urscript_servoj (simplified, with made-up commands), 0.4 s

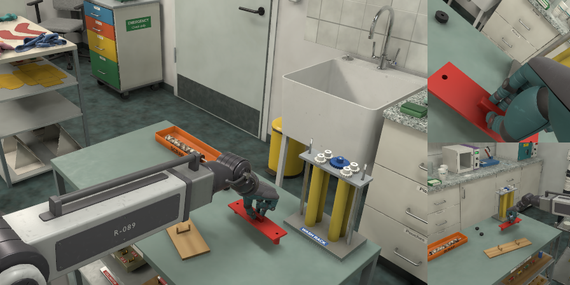R joints -20 83 55 -4 -45 7, 653 231 70, 1 1 -100, 96 27 1, 7, tips 15 37 121, 23 60 122, 6 59 122, -8 28 66, -17 31 57. Torso joints 687. Base. Camera 147 -568 818, 37 79 -49, 91 -41 2
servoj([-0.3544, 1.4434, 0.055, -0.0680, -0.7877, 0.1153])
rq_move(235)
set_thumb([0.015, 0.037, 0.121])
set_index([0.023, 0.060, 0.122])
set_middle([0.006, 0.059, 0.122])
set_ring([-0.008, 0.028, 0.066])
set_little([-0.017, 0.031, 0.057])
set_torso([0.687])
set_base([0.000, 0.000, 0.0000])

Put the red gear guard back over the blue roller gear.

servoj([-0.3489, 1.4551, 0.054, -0.0484, -0.7936, 0.0940])
rq_move(255)
set_thumb([0.016, 0.049, 0.116])
set_index([0.023, 0.056, 0.121])
set_middle([0.006, 0.051, 0.119])
set_ring([-0.008, 0.028, 0.063])
set_little([-0.016, 0.031, 0.057])
set_base([0.000, 0.000, -0.0004])
